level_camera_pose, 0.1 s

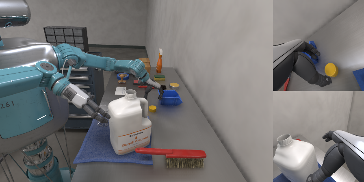R -121 325 476, 63 67 38, 51 0 -86, 96, tips 15 -32 110, 21 126 110, 4 126 112. L 114 468 790, 0 100 0, -96 0 -27, 72, tips 15 -4 124, 22 -91 126, 4 -91 125. Camera 1456, 2 47 88, 100 -3 0
R470581369563567538551500414096t500500500i500500500m500500500 L529617447500600500404500473072t500500500i500500500m500500500

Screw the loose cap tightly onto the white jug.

Rt500499500 L529617448500600500404500473072m500499500
